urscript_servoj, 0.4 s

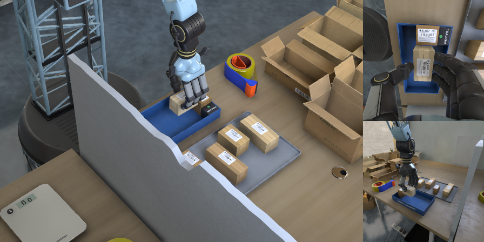R joints 3 39 6 115 -7 26 8, 649 17 112, 0 0 -100, 100 0 0, 44, tips 0 -35 175, 30 32 178, 0 32 178, -30 32 178. Torso joints 529. Base. Camera 1669 -936 1448, -51 47 -72, 65 76 4
servoj([0.0518, 0.6760, 0.0968, 2.0063, -0.1262, 0.4619, 0.1325])
rq_move(181)
set_thumb([0.000, -0.035, 0.175])
set_index([0.030, 0.032, 0.178])
set_middle([0.000, 0.032, 0.178])
set_ring([-0.030, 0.032, 0.178])
set_torso([0.529])
set_base([0.000, 0.000, 0.0000])

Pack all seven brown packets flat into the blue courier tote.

servoj([0.0331, 0.7520, 0.0804, 1.9986, -0.1330, 0.3909, 0.1437])
rq_move(206)
set_thumb([0.000, -0.027, 0.174])
set_index([0.030, 0.028, 0.177])
set_middle([0.000, 0.026, 0.177])
set_ring([-0.030, 0.028, 0.177])
set_base([0.000, 0.000, -0.0001])
